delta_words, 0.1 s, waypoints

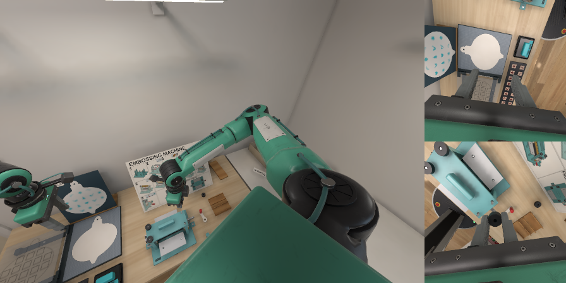R -138 630 317, 0 100 0, 9 0 100, 22. L -494 511 207, 0 100 0, 43 0 -90, 59. Base. Camera 844, 0 66 75, 100 0 0

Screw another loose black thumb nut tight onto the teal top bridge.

R left 3 down 24 near 7 ccw 12 close 22 L right 0 tipaway 0 B500500500
